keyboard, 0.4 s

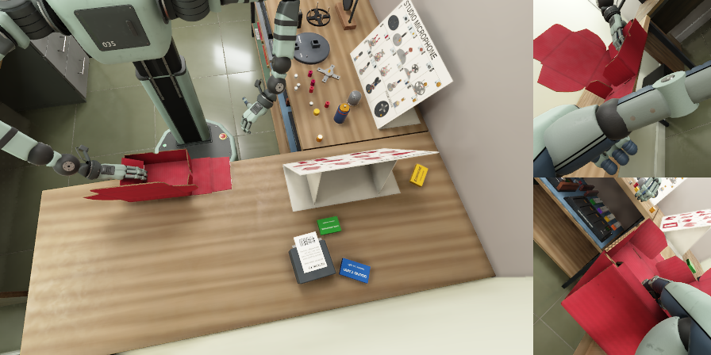R -503 932 364, 9 100 1, 99 -9 11, 81, tips 13 -31 89, 18 110 89, 4 110 91, -10 111 88. L -60 911 574, -18 96 -19, 69 26 67, 47, tips 98 7 43, 18 -52 105, 4 -53 105, -11 -53 102. Base. Camera 1754, 1 93 36, 100 -2 0

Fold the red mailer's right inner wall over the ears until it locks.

R> d1 f14 s1 e1 l1
